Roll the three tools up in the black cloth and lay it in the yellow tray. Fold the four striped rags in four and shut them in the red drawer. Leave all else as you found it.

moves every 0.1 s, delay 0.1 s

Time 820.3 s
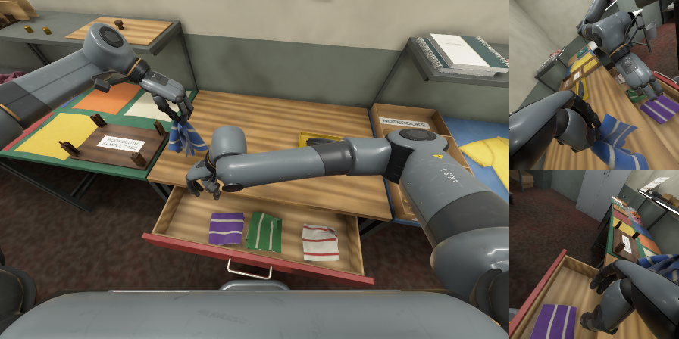C554 R465627321506598484409512540044t517516623i526577625m506577625r487540567e572570309 L443596367504600500400504504000t517457621i524442624m506446623r486458556e389550291 E500555

R521497506495513507500 L506496501500493498500
R520497506495513506500e526502487 L506497501500494498500
R519498505494513506500 L506497501501495498500
R517498505494513507500 L506498501501495498500
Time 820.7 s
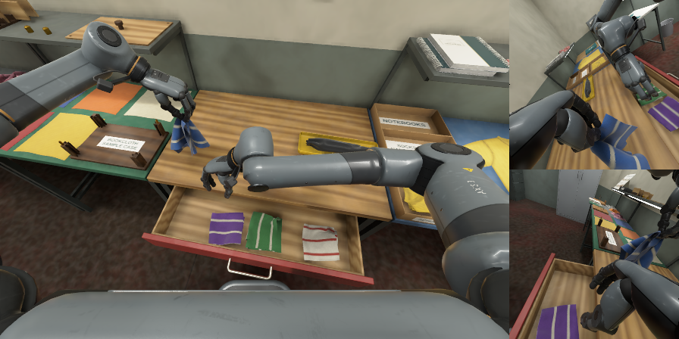C554 R474625323491597477418506556044t517516623i526577625m506577625r487540567e586572303 L445594367507600500400507495000t517457621i524442624m506446623r486458556e388550289 E500555

R517499505494513507500 L506498501500494498500
R517499505495512507500 L506498500500494498500
R517499505495512507500 L506498501500495498500
R516499505495513507500 L506498501500495499500
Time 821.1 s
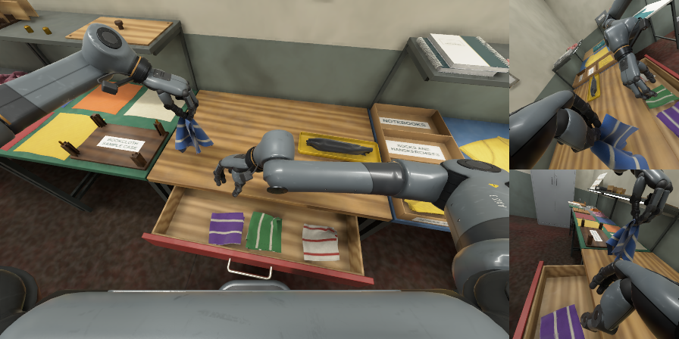C554 R481625325475593472430503571044t517516623i526577625m506577625r487540567e595575295 L448593368510600501401510486000t517457621i524442624m506446623r486458556e386550288 E500555

R515499504495513508500 L506498501501495499500
R515499504495513508500 L506499500501495498500
R514500504495513508500 L506499500500495498500
R513500504496513508500 L506499500500495498500
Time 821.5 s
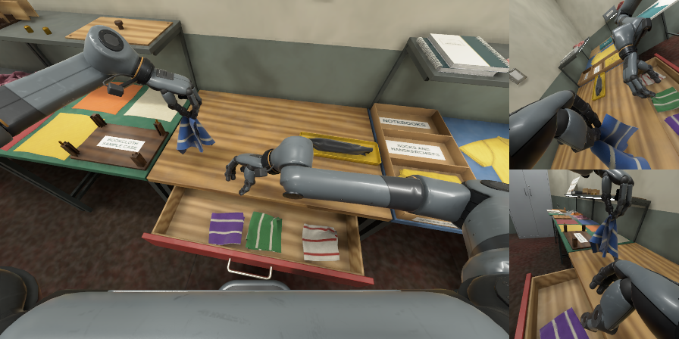C554 R487624327459587472445501583044t517516623i526577625m506577625r487540567e603578286 L451592368512599503403512479000t517457621i524442624m506446623r486458556e385550287 E500555

R512500504497512508500 L506499501501495498500
R512500504497513508500 L506499501501495499500
R511500504497513508500 L507499500501495499500
R510501503497513508500 L507499500500494498500
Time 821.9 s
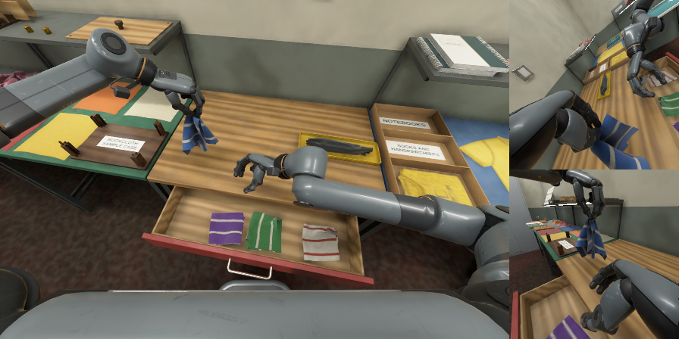C554 R492624329444579477462500593044t517516623i526577625m506577625r487540567e608583276 L454592369513599504405514471000t517457621i524442624m506446623r486458556e385549286 E500555

R509501503497514508500 L506500500500494498500
R508501504498514508500 L506500500501494498500
R507501504499514508500 L506500500501494498500
R507501503499514508500 L506500500501494499500
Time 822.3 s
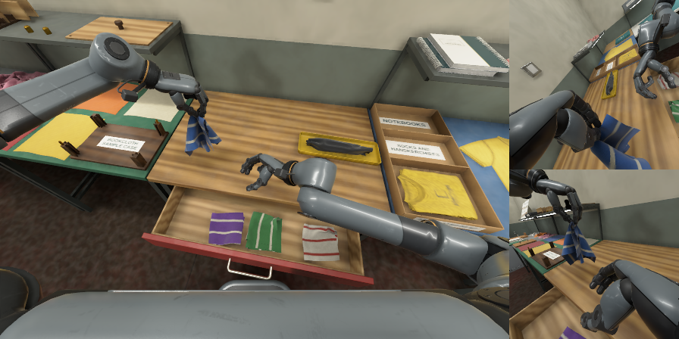C554 R495624331431571487482500598044t517516623i526577625m506577625r487540567e608591264 L457592369516599506409517463000t517457621i524442624m506446623r486458556e384549284 E500555

R508501503499514507500 L506500499501495499500
R508501503500514507500e488520470 L506499500501495498500
R507501503501514507500 L506500500501494498500
R506501503501514507500 L505500500501494499500
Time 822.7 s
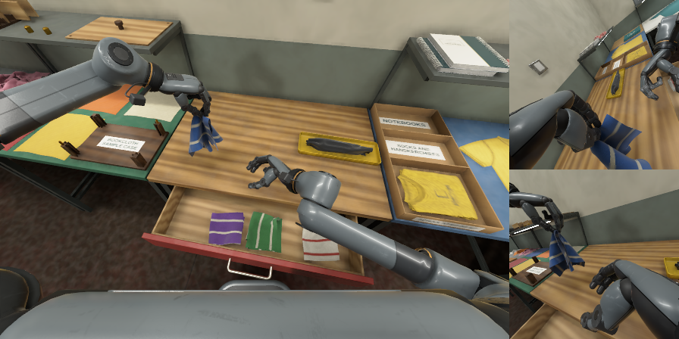C554 R498624333422563503503500600044t517516623i526577625m506577625r487540567e604600251 L459592369517598509413520455000t517457621i524442624m506446623r486458556e383549283 E500555

R505501503501514508500 L506500500501494499500
R505501503501514507500 L506499500501494498500
R506502503501515507500 L506500499501495498500
R505501502502515507500 L506500499501494499500
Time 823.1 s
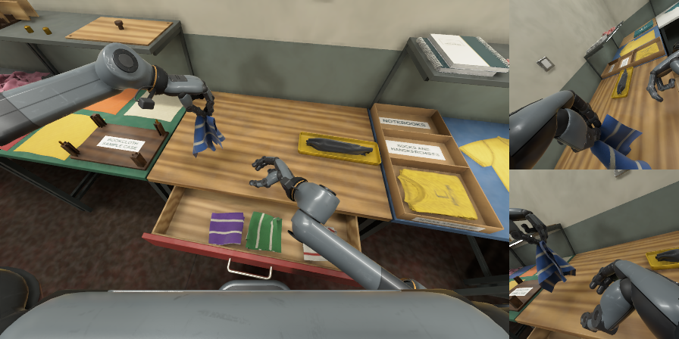C554 R500624335418554520524500597044t517516623i526577625m506577625r487540567e594609236 L462592369519598512418522448000t517457621i524442624m506446623r486458556e382548282 E500555

R504501502503515506500 L506500500501494499500
R503501503503514506500 L506499500501494498500
R502501503503514506500e454507470 L506499499501494498500
R502501502503514505500 L505500500501495499500
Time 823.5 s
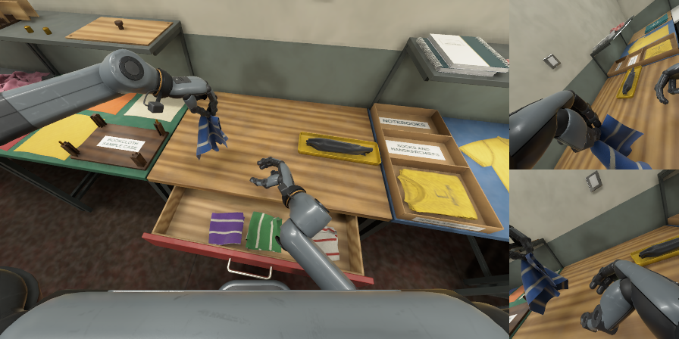C554 R502624337420545540545500589044t517516623i526577625m506577625r487540567e576616221 L465592369519597515423525441000t517457621i524443624m506446623r486458556e382546281 E500555

R502502502502513504500e456499476 L505500500501495499500
R501502502502511504500e467498484 L504500500501496499500
R500501501502507503500 L503500500500497500500
R500500500501503501500
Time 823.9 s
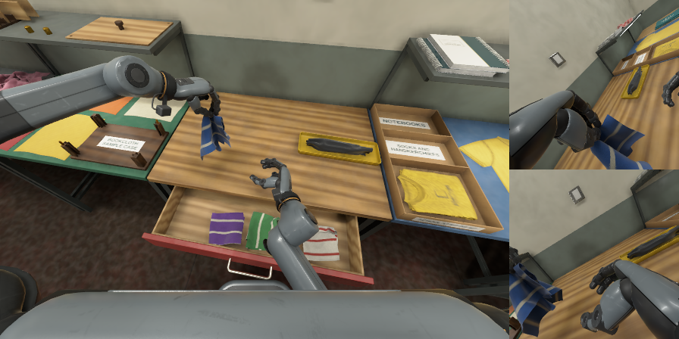C554 R503624338426538555560500580044t517516623i526577625m506577625r487540567e559616211 L467592369520597517428526436000t517457621i524443624m506446623r486458556e382544281 E500555

hold
R500500500
hold
hold
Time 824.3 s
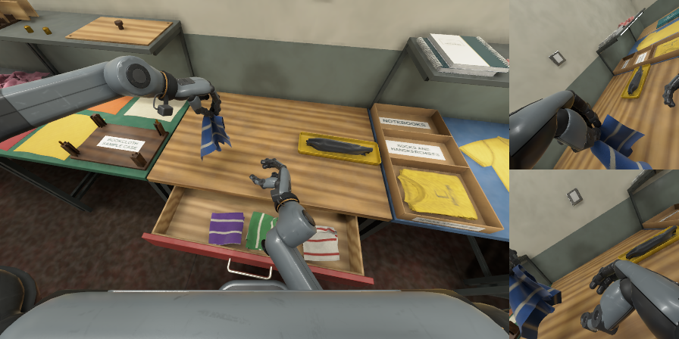C554 R503624338427538557561500579044t517516623i526577625m506577625r487540567e555616210 L467592369519597517428526435000t517457621i524443624m506446623r486458556e382544281 E500555

hold
R498496502501500501500e503501504
R496492504e506503508
R494489506501500501500e509505514
R492486508501500502500t500501500e512506519
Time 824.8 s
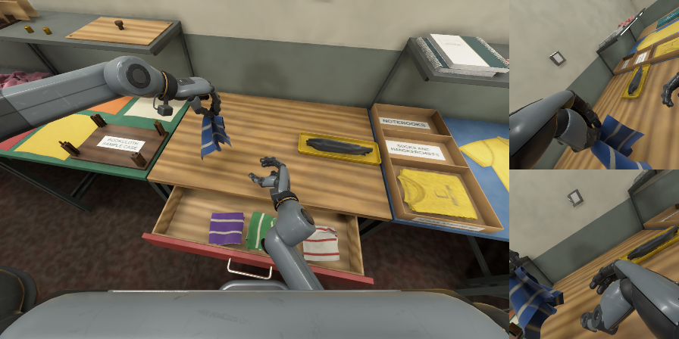C554 R502623339426537557561500579044t517516623i526577625m506577625r487540567e557616212 L467592369519597517428526435000t517457621i524443624m506446623r486458556e382544281 E500555

R490484509501500502500m500499500e512506522
R489483509501500502500m500499500e511505525
R489483510501500502500t500504500i500498500m500498500e510505526
R488484511501500501500t500501500e509504527
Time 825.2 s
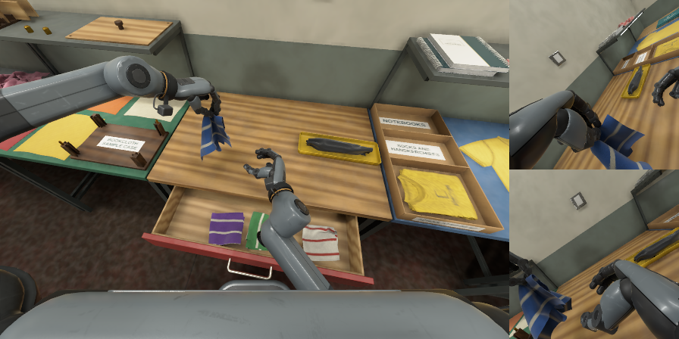C554 R498616343426534558561500579043t517517623i526577625m506577625r487540567e561619221 L467592369519597517428526435000t517457621i524443624m506446623r486458556e382544281 E500555

R488486511501500501500t500504500i500498500m500498500e508503528
R488488510501500501500t501500500m500499500e506502527
R488492510501500501500t500499500e501502523
R487495510t500499500e500501522
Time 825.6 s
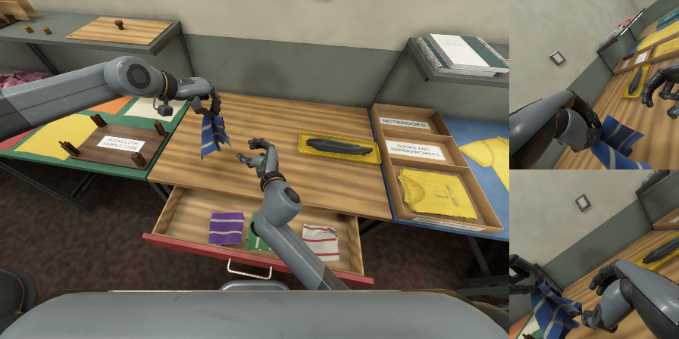C554 R493610348425532558562500579038t517520623i526575625m506575625r487540567e565620233 L467592369519597517428526435000t517457621i524443624m506446623r486458556e382544281 E500555

R487498510e503500523
R489500509e505499523
R490502508e500499517
R491503508e495500511
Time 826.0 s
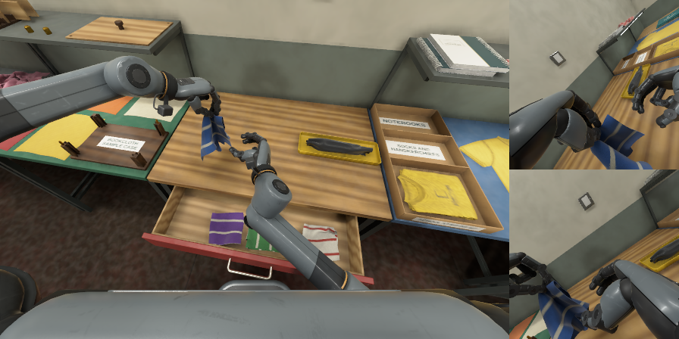C554 R487608352425531559562500579039t517519623i526575625m506575625r487540567e566620243 L467592369519597517428526435000t517457621i524443624m506446623r486458556e382544281 E500555

R491504506e496500510
R492505505e500499511
R495505504e503498510
R497504502e504498508
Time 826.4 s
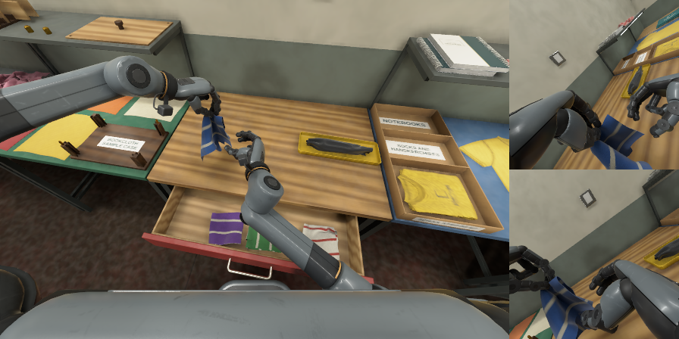C554 R483610356425531559562500579039t517519623i526575625m506575625r487540567e564620248 L467592369519597517428526435000t517457621i524443624m506446623r486458556e382544281 E500555

Re503499505
hold
hold
R500500500
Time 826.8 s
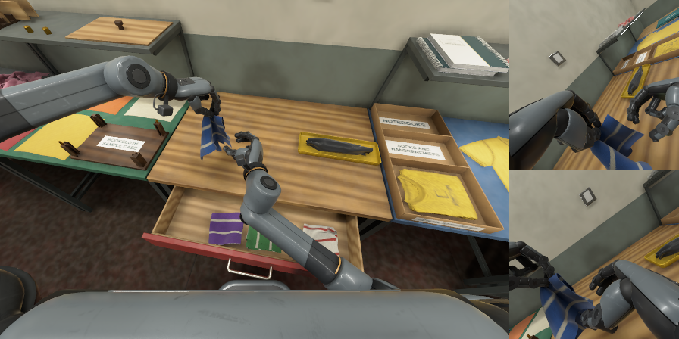C554 R483611356425531559562500579039t517519623i526575625m506575625r487540567e566619250 L467592369519597517428526435000t517457621i524443624m506446623r486458556e382544281 E500555

hold
hold
R498500501
R497501502t500505500i500498500m500498500r500500499
R495502504t500501500i500499500m500499500r500500501
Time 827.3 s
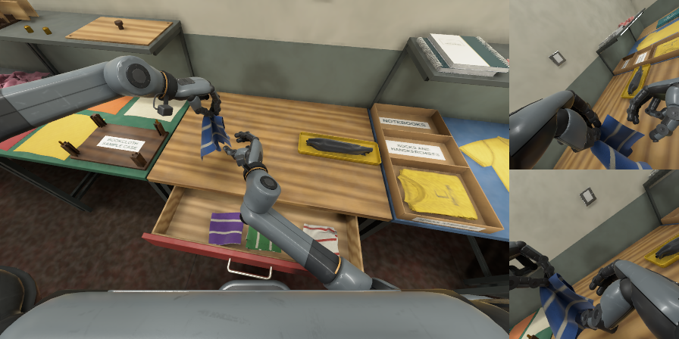C554 R482612356425531559562500579039t517519623i526575625m506575625r487540567e565619250 L467592369519597517428526435000t517457621i524443624m506446623r486458556e382544281 E500555

R494503505t500504500i500498500m500498500r500500499
R493503506t500499500i500499500m500499500r500500501
R492503506
R492503506t500499500
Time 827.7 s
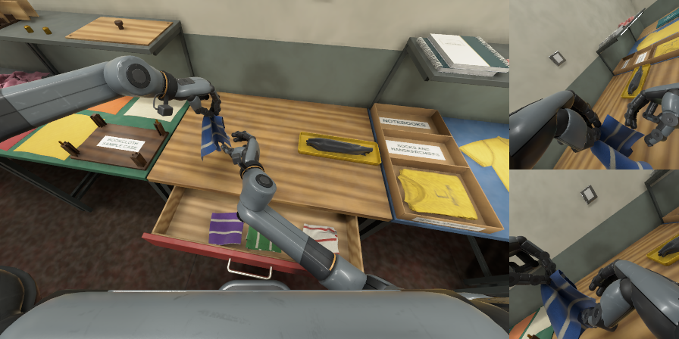C554 R480613358425531559562500579034t517522624i526573625m506573624r487540566e563620252 L467592369519597517428526435000t517457621i524443624m506446623r486458556e382544281 E500555

R493502505
R496502504
R497502502
hold
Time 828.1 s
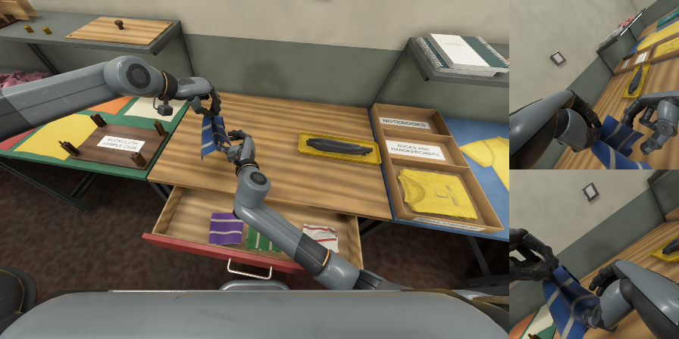C554 R477614361425531559562500579035t517521624i526573625m506573624r487540567e560619254 L467592369519597517428526435000t517457621i524443624m506446623r486458556e382544281 E500555

hold
R500500500
hold
Rt500503500i500497500m500497500
Ri500498500m500499500r500500499
Rt500509498i500496499m500496499r500500497
Rt500501500i500499500m500499500r500500499
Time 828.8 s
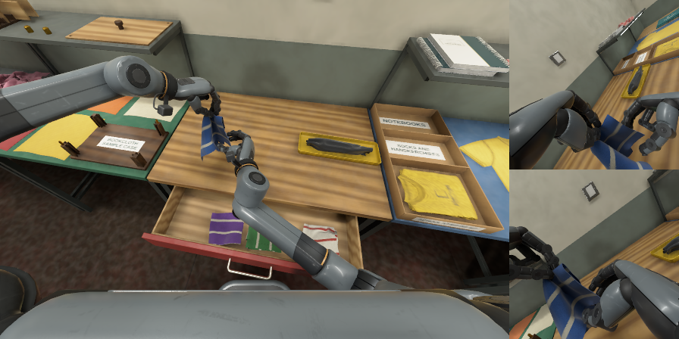C554 R476614361425531559562500579031t517523624i526571625m506571624r487540567e560619254 L467592369519597517428526435000t517457621i524443624m506446623r486458556e382544281 E500555

Rt500505499i500497499m500497499r500500499
Rt500498501i500500501m500499501r500500502
Rt500501500i500499500m500499500r500500501
Rt501508498i500496499m500496499r500500499
Rt500502500i500496500m500497500r500500501
Rt500501500i500499500m500499500r500500501
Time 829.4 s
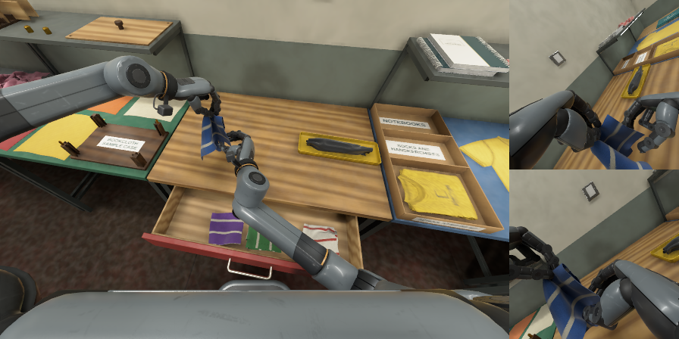C554 R476614361425531559562500579022t517529623i525567624m506567624r487540566e560619254 L467592369519597517428526435000t517457621i524443624m506446623r486458556e382544281 E500555

Rt499497502i500501501m500500501
Rt500501500i500499500m500499500
Rt501509498i500495499m500495499r500500497
Rt500499500i500499500m500499500r500500499
Rt499499501i500499501m500499501r500500501
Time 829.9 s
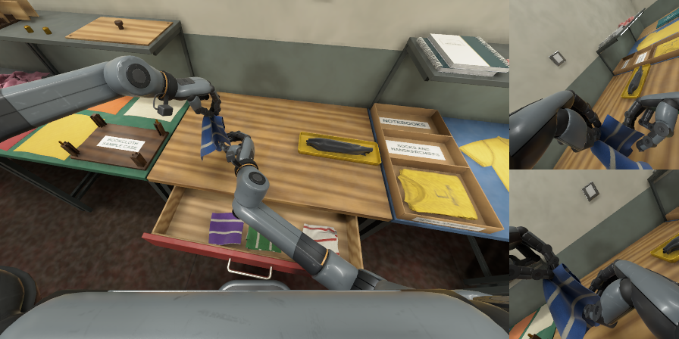C554 R476614361425531559562500579016t517532623i525564624m506564624r487540566e560619254 L467592369519597517428526435000t517457621i524443624m506446623r486458556e382544281 E500555

Rt499498500i500501500m500501500r500500501
Rt501508498i500496499m500496499r500500499
Rt500501500i500498500m500499500r500500501
Rt501505499i500496499m500497499r500500499
Rt501509497i500494498m500495498r500500497
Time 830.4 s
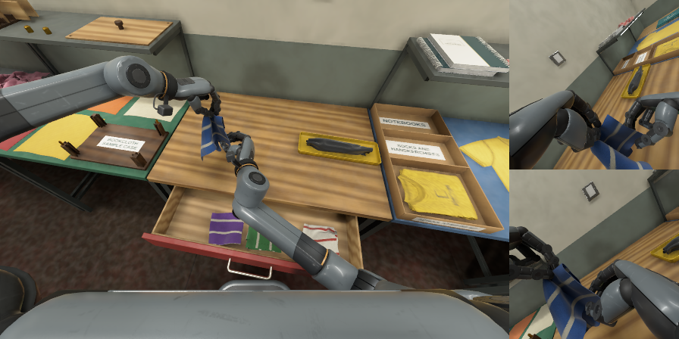C554 R476614361425531559562500579010t517535622i525561624m506561624r487540566e560619254 L467592369519597517428526435000t517457621i524443624m506446623r486458556e382544281 E500555

Rt500498501i500499500m500499500r500500501
Rt499496501i500503501m500502501r500500502
Rt500501500i500500501m500499500r500501500
Rt500499501i500501501m500500501r500500501
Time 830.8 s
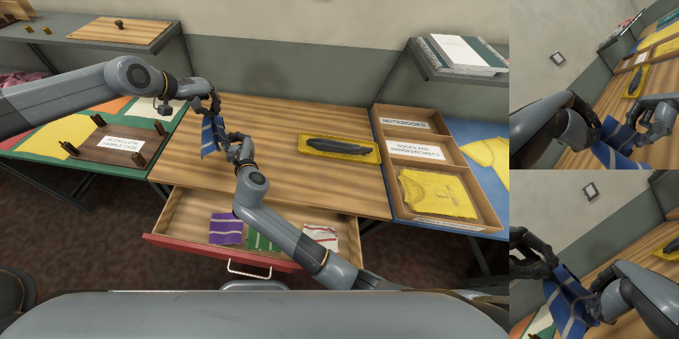C554 R476614361425531559562500579007t517536622i525559624m506560624r487540566e560619254 L467592369519597517428526435000t517457621i524443624m506446623r486458556e382544281 E500555

Rt500506499i500497499m500497499r500500499
Rt499496501i500501500m500501501r500500501
Rt499498501i500499500m500499500
Rt500499501i500501501m500501501
Rt501507498i500497499m500497499r500500498
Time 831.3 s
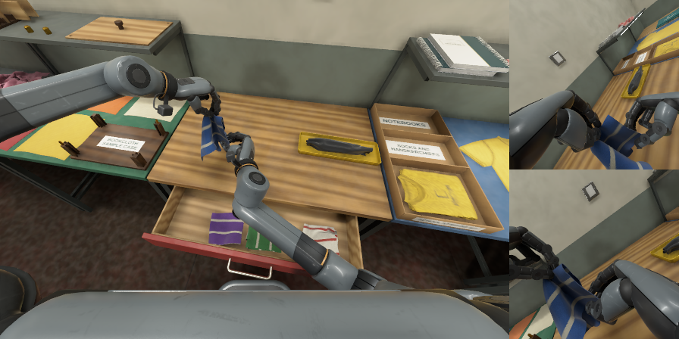C554 R476614361425531559562500579007t517535623i525559624m506559624r487541567e560619254 L467592369519597517428526435000t517457621i524443624m506446623r486458556e382544281 E500555

Rt501500500i500501500m500500501r500499500
Rt500504499i500498499m500498499r500500499
Rt499497502i500500501m500499501r500500501
Rt499501501i500498501m500496500
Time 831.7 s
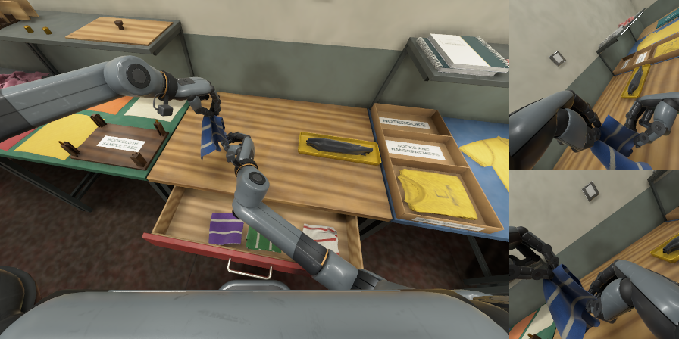C554 R476614361425531559562500579002t517539622i524558624m506557624r487540566e560619254 L467592369519597517428526435000t517457621i524443624m506446623r486458556e382544281 E500555

Rt500502501i500497501m500496501
Rt500504500i500495500m500495500
Rt500505500i499494500m500495500
Rt500506499i499493499m500494499
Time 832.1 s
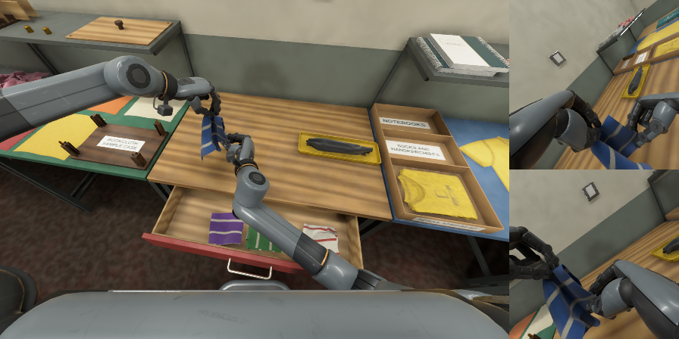C554 R476614361425531559562500579000t517539624i524555625m506553625r487540566e560619254 L467592369519597517428526435000t517457621i524443624m506446623r486458556e382544281 E500555

Rt500505499m500497499
Rt501514496i499492497m500493497r500500499
Rt502521492i499488495m500490494r500500497
Rt503525490i499486494m500488493
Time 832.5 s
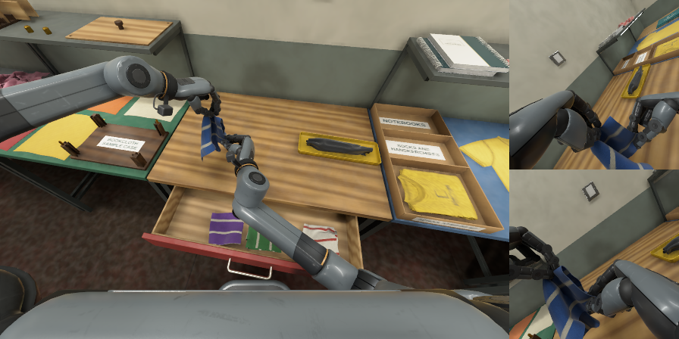C554 R476614361425531559562500579000t516539625i524554626m506552626r487540566e560619254 L467592369519597517428526435000t517457621i524443624m506446623r486458556e382544281 E500555

Ri499486495r500500497
Rr500500497
Rr500500497
Rr500500497
